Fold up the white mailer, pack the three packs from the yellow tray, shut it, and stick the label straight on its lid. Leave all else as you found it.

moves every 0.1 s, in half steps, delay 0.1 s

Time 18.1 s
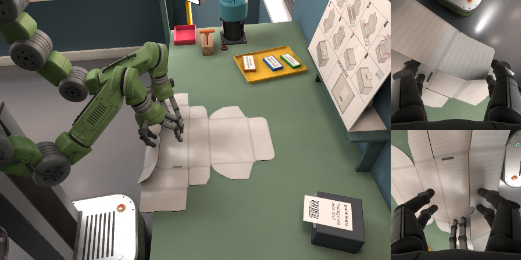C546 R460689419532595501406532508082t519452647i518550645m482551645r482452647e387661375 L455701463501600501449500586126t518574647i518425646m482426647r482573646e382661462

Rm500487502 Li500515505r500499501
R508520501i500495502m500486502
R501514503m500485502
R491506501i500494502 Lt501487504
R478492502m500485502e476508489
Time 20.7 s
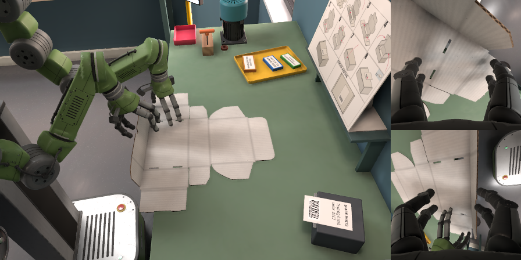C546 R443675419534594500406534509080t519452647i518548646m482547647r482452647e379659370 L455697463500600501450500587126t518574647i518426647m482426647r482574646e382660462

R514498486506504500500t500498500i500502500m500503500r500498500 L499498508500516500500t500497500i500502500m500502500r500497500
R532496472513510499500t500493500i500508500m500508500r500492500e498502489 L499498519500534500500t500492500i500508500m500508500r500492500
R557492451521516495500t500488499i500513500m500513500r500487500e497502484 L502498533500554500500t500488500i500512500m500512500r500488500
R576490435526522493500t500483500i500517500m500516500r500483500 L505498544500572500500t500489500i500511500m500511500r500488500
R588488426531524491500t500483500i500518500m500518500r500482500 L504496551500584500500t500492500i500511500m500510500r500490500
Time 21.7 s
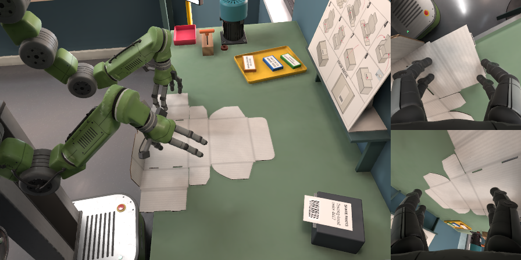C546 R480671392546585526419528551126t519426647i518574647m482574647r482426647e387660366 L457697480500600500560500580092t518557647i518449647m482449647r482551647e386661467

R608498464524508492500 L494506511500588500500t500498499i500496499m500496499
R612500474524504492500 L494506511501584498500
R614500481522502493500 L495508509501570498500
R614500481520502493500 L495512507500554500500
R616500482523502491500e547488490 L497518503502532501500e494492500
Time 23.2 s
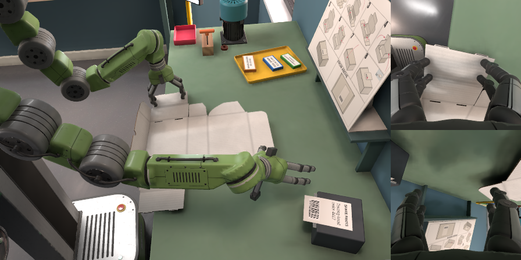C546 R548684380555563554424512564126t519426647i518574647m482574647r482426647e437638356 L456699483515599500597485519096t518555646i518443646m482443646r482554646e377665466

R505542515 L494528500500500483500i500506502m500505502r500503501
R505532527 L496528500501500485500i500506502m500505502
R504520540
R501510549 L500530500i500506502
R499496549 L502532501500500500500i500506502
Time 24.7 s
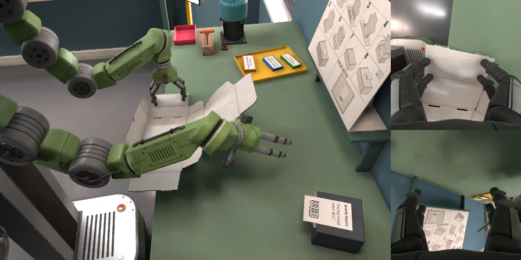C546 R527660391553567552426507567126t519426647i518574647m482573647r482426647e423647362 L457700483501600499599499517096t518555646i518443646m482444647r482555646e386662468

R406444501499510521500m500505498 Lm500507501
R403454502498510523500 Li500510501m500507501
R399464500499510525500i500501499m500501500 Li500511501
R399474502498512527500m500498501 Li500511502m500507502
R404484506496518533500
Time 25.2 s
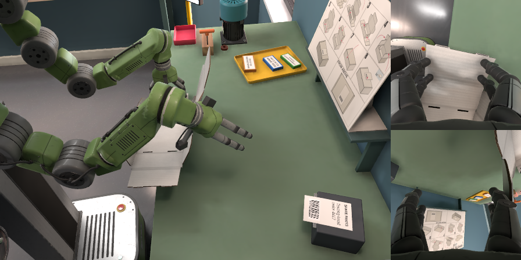C546 R500648390545577545434494575126t519426647i518572647m482576646r482426647e412648363 L456700483500600499599500517095t518555646i518444646m482444646r482555646e385662468

R411496509494524538500i500503499 Lm500508502
R422508513492530544500i500504499 Li500511502
R429518518492536548500i500504498e459440517 Le485508494
R437530519491538546500i500504498e452440514 Li500511502r500501501e486508497
R443544515492536538500e452458508 Li500512502e486508497
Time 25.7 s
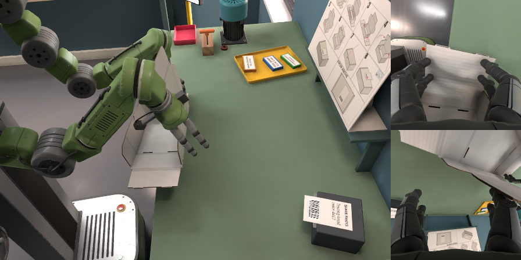C546 R478651391524592530465480591126t519426647i518574646m482575646r482426647e401638367 L456700483500600500599500517095t518555646i518444646m482445646r482556647e386662468

R451558511491532529500e456486505
R458570510491528522500e459508501
R463574507493526519500
R470574506493526519500
R479574505491524518500i500499501 Li500512502r500500501
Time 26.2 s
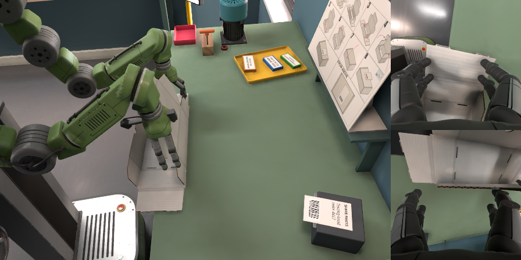C546 R465668392511598519495482598126t519426647i518577645m482575646r482426647e391639368 L456700483500600500599500517094t518555646i518444646m482445646r482556647e386662468

R490572505491520518500i500498501
R499570504492518516500i500496502
R503570503491518514500
R503566503492520510500i500495502 Li500513502
R505558504493520506500 Lr500499501
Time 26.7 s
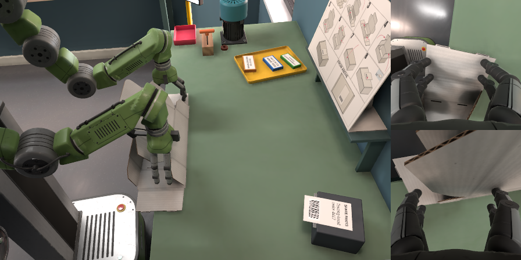C546 R463686392500599511515489598126t519426647i518576646m482575646r482426647e391643368 L456700483500600500599500517095t518555646i518444646m482445647r482556647e386662468

R505552504495516502500i500495502
R503546503496512500500
R500536504494506500500i500494503 Lm500508502
R499528504i500490504
R499522504493498502500i500487506 Lr500498501
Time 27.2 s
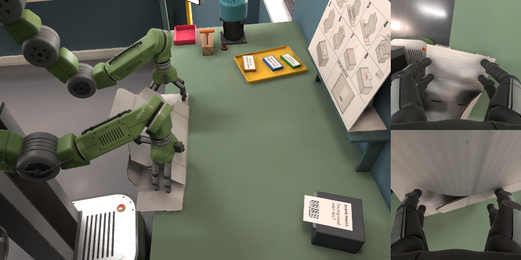C546 R464694392501599511525490596126t519426647i518581643m482575646r482426647e391646368 L456700483500600500599500517094t518555646i518445647m482445647r482556647e386662468

R499520504i500485506
Ri500483507
Ri500482507m500499500
Ri500481508 Lr500497501
Ri500479508 Li500513501
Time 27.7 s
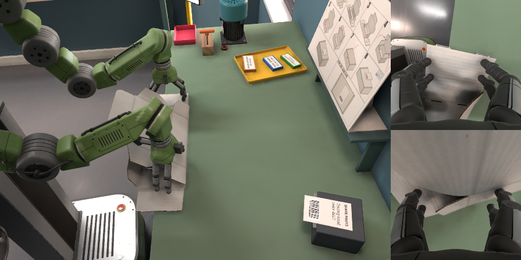C546 R464694392501599512525489596126t519426647i518581643m482574646r482426647e390646368 L456700483500600500599500517094t518555646i518445647m482445647r482556646e386662468

Ri500478508
R507512503i500477508
R516508502489496502500i500476508 Lm500507501r500496501
R533500504489494502500i500476508
R546490503491492501500i500478507
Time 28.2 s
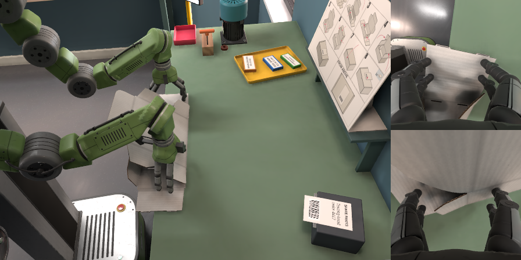C546 R467694392500600510524491597126t519426647i518572648m482574646r482426647e394645369 L456700483500600500599500517094t518555646i518444646m482445646r482556646e386662468

R552482503492490499500 Li500514502
R556478504494490500500i500491502 Lr500496502
R558480505496490500500i500498500
R560480506496490499500i500508498 Lm500508502r500495502
R564484505494488498500i500515496 Li500515502
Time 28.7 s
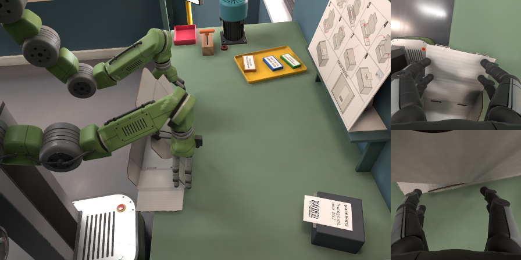C546 R481689392499600506515494599116t519426647i518559651m482574646r482426647e408640372 L456700483500600500599500517095t518555646i518444646m482445646r482556646e386662468

R570490507494484498500i500515496
R573494506494482498500i500510497
R574496502494482498500i500505498
R572498491494486498500 Li500516502
R569498475496490499500
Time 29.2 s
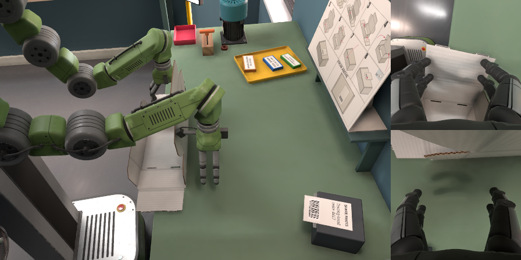C546 R499687391499600501501499600126t519426647i518574647m482574646r482426647e426634375 L457700483500600500599500517095t518555646i518444646m482444646r482555647e386662468

R559498456496494499500
R544498440494498498500 Lm500509502
R525498428493500497500 Li500517502
R508498422493502497500
R486508424492500499500
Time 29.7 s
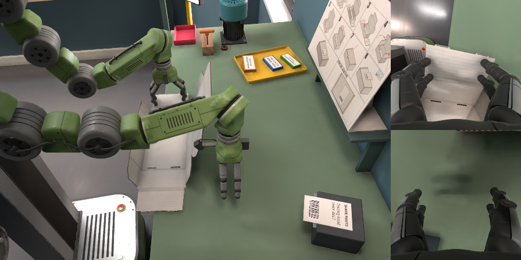C546 R508686374500600496499504600126t519426647i518574647m482574646r482426647e433630370 L457700483500600500599500517095t518555646i518444646m482444647r482555647e386662468

R468520432494500500500 Li500518502m500510502
R463524452
R466522470e464532487 Li500518501
R481514488e479522494 Li500518501
Re494510500
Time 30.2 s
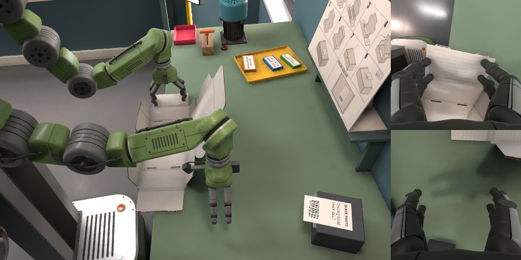C546 R500691362500600494499506600126t519426647i518574647m482574646r482426647e424638365 L456700483500600500598500517094t518555646i518445647m482445647r482556647e386662468

hold
Lm500510501
Lr500494501
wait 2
R506502507 Lr500494502
R508502507
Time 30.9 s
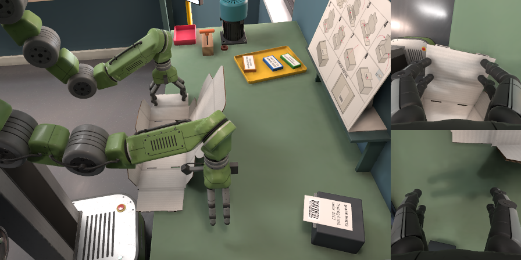C546 R500691362500600494499506600126t519426647i518574647m482574646r482426647e425638365 L456700483500600500598500517094t518555646i518445646m482445646r482556646e386662468

R506502507
Lr500493502
hold
hold
R507502509 L494532504 B499500499
R513502516500498500500 L495532509500496500500 B497500496
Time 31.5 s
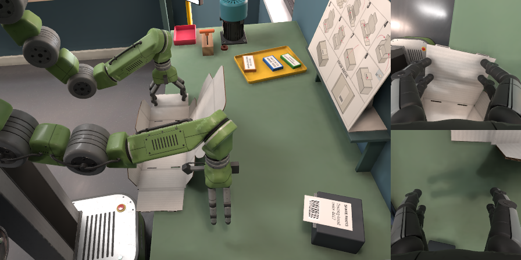C546 R501691362500600494499506600126t519426647i518574647m482574646r482426647e425637365 L456700483500600500598500517094t518555646i518445646m482445646r482556646e386662468

R521502525500496500500 L494532515500494500500i500518502r500493502 B495500491
R526500533498494499500 L493532523500492500500m500511502 B492501487
R531500542498494499500 L496532528500490500500 B490501483
R537500548500492500500 L496532533502490501500r500493502 B488501481
R540500552500492500500 L495532535502488501500 B487501479
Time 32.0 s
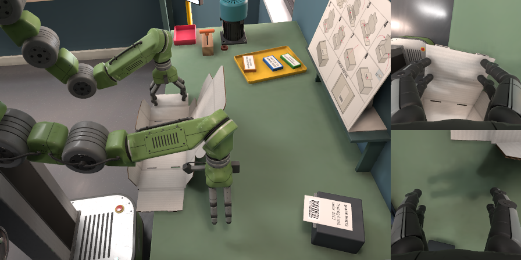C546 R501691362500600493498507600126t519426647i518574647m482574646r482426647e425634365 L457700483500600500598500517094t518555646i518444646m482444647r482555647e386662467

R543502550500492500500 L497532535500488500500 B487501479
R541502550500492500500 L497532535500490500500 B488501479
R538500546500492500500 L497532531500490500500m500512501 B489501481
R534502541500494500500 L496532526500490500500 B490501483
R528502534500494500500 L497532520500492500500 B492501487
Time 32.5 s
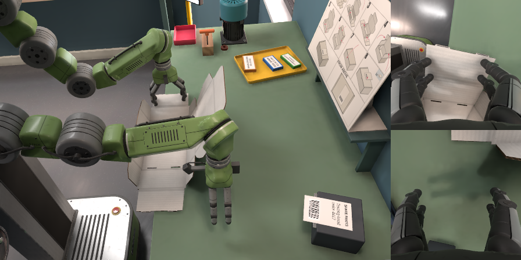C546 R501691362499600493499507600126t519426647i518574647m482574646r482426647e425626364 L456700483500600500598500517094t518555646i518445647m482445647r482556647e386661467

R519502522 L497532514 B494500491
R512502513 L497532507500496500500 B497500495
Lr500492501
hold
hold
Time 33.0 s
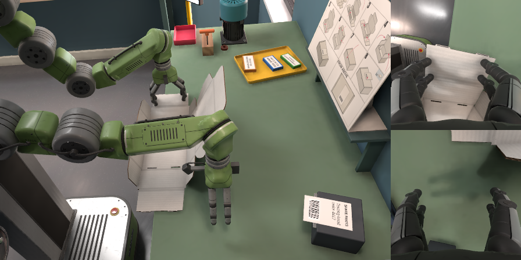C546 R501691362500600494499506600126t519426647i518574647m482574646r482426647e425624363 L457700483500600500598500517094t518555646i518445647m482445647r482555646e386661467

hold
hold
R499502504 L505496508500488500500t500504500i500515502m500507502r500496502
R495506502 L508492512500470500500t500509500i500509503m500501503r500503502
R489508500 L514488509501442498500t500511500i500489502m500485501r500513501
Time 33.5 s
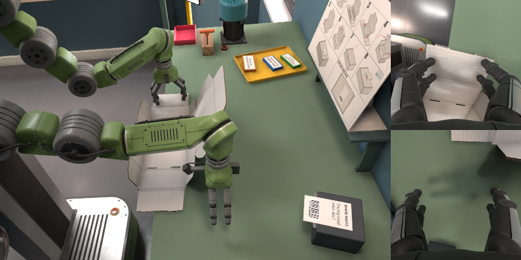C546 R501692362499600493499507600126t519426647i518574647m482574646r482426647e424625363 L458699484499600500596501527088t518559647i518456649m482450648r482553648e387660467

R480506497500502500500 L510484497501418496500t500512501i500473499m500477499r500520499
R475506493 L505484470500406496500i500475497m500482498r500516498
R475508493 L501490441497406492500t500505500m500490498
R477512493500502500500 L499496412497410490500t500503499
R481512495 L498500392496418488500
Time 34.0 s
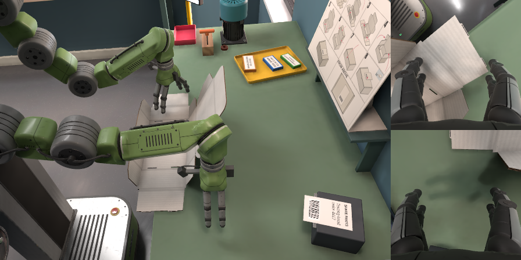C546 R496694361499600493500507600126t519426647i518574647m482574646r482426647e419630363 L460697474504600499548498588126t518572647i518427647m482427647r482574647e385660464

R481512499499502497500 L496502385495432490500
R484508503 L496504385495448492500t500501500
R486506510500500496500 L497508396496462494500
R489502517500500494500 L498512409495472496500
R490502522500500494500 L497520441496484499500
